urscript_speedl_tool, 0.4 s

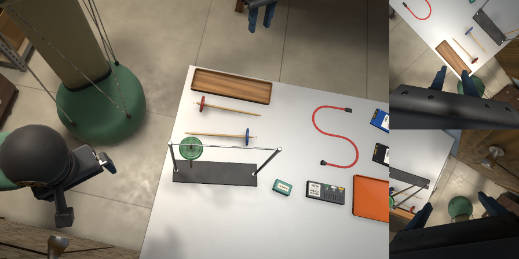R -223 608 111, 0 100 0, -87 0 -49, 110. L 183 633 544, 5 97 -24, -91 -6 -40, 36. Camera 1758, 1 94 35, 100 -1 0

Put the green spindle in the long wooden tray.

speedl(in_tool([0.000, 0.000, -0.001, 0.00, 0.00, 0.00]), a=5) # right
rq_move(0) # right
speedl(in_tool([0.094, 0.172, 0.110, -0.16, 0.62, 0.23]), a=5) # left
rq_move(172) # left
